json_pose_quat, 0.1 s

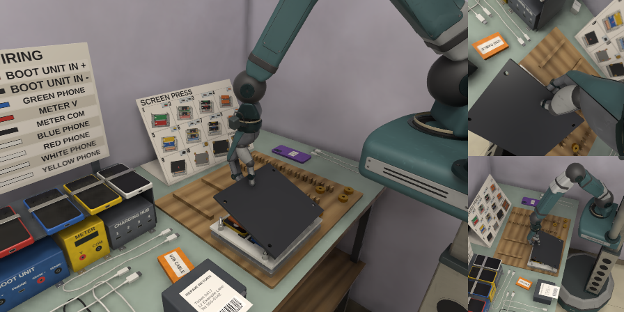R 347 282 149, -59 -8 -80, 79 11 -60, 2, tips 15 52 121, 24 70 125, 6 69 125. Base. Camera -131 735 563, 69 -56 -46, -63 -78 1
{"arm": {"position": [0.347, 0.282, 0.149], "rotation": [0.208, -0.624, -0.715, 0.238], "gripper": 0.002, "thumb": [0.015, 0.052, 0.121], "index": [0.024, 0.070, 0.125], "middle": [0.006, 0.069, 0.125]}, "base": [0.000, 0.000, 0.000]}

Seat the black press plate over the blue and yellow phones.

{"arm": {"position": [0.351, 0.281, 0.150], "rotation": [0.208, -0.624, -0.717, 0.230], "gripper": 0.000, "thumb": [0.021, 0.066, 0.114], "index": [0.022, 0.055, 0.121], "middle": [0.006, 0.053, 0.117]}, "base": [0.000, 0.000, 0.001]}
